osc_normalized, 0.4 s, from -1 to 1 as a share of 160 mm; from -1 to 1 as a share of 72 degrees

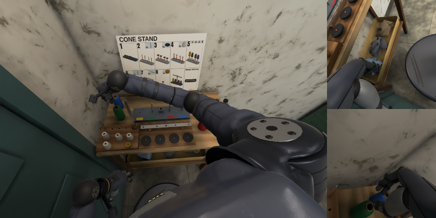R 619 -33 193, 13 5 -99, 92 37 14, 18, tips 15 30 125, 24 64 126, 6 63 125, -10 40 66, -22 39 60. L 267 97 -22, -13 25 -96, -34 90 28, 96, tips 15 12 123, 21 -106 124, 4 -106 125, -13 -107 122, -28 -104 102. Base. Head -33 52. Camera 114 -40 661, 52 -33 -79, -54 -84 0

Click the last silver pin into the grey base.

[-0.151, 0.447, -0.246, 0.000, 0.000, 0.000, 0.62, 0.000, 0.000, 0.000, 0.000, 0.000, 0.000, 0.000, 0.000, 0.000, 0.000, 0.000, 0.000, 0.000, 0.000, 0.000, 0.000, 0.000, 0.000, 0.000, 0.000, 0.000, -1.00, 0.000, 0.000, 0.000, 0.000, 0.000, 0.000, 0.000, 0.000, 0.000, 0.000, 0.000, 0.000, 0.000, 0.000, 0.000, 0.000, 0.000, 0.000, 0.000, 0.000]
